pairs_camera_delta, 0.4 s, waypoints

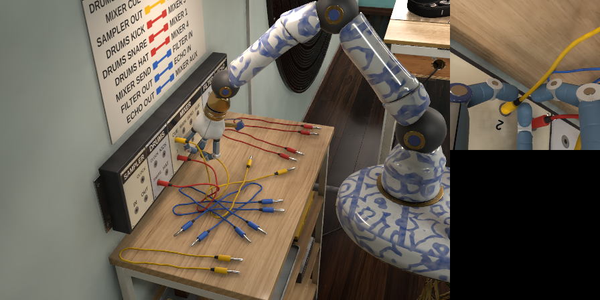R -76 9 1433, -31 71 64, -24 59 -77, 16, tips 0 -17 132, 14 8 132, -13 7 132. Base. Camera 896, -5 -83 -56

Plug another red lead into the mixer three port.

position x=+36 y=-22 z=-26 rotation rx=-0.1 ry=+9.7 rz=+4.8 grip=+7 thumb thumb_x=+0 thumb_y=-2 thumb_z=+0 index index_x=+2 index_y=+1 index_z=+1 middle middle_x=-4 middle_y=+3 middle_z=+1 | base forward=+0 left=+0 turn_left=+0.0
